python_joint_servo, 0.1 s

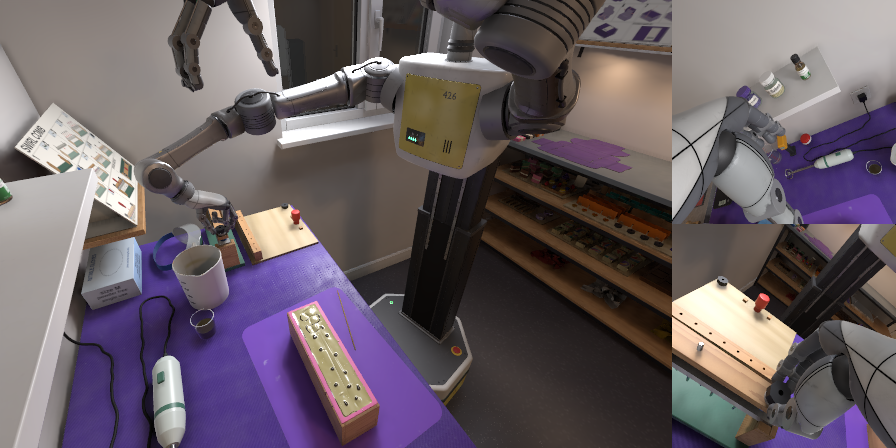R joints 73 42 -86 34 -67 109 19, 653 -325 146, 0 -1 -100, -97 24 0, 19, tips 16 32 134, 26 68 135, 7 67 134, -11 46 60. L joints 111 38 -63 89 79 -97 72, 675 -5 606, 0 0 -100, -100 0 0, 104, tips 9 10 133, 25 -112 135, 6 -113 135, -11 -113 131. Torso joints 883. Base. Camera 893 461 687, -54 -61 -58, -74 67 -1
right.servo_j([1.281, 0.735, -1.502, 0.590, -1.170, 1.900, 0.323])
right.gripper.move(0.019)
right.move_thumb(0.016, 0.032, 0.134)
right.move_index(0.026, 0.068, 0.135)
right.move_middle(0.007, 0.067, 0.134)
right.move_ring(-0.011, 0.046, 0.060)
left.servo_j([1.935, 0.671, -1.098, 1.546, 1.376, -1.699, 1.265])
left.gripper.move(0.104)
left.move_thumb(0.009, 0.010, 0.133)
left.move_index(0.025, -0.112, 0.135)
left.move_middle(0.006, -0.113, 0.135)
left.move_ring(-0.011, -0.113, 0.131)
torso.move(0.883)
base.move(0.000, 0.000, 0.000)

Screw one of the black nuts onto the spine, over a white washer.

right.servo_j([1.188, 0.835, -1.375, 0.684, -1.019, 1.748, 0.765])
right.gripper.move(0.004)
right.move_thumb(0.016, 0.048, 0.129)
right.move_index(0.024, 0.059, 0.133)
right.move_middle(0.007, 0.062, 0.132)
left.servo_j([1.935, 0.670, -1.098, 1.546, 1.376, -1.700, 1.265])
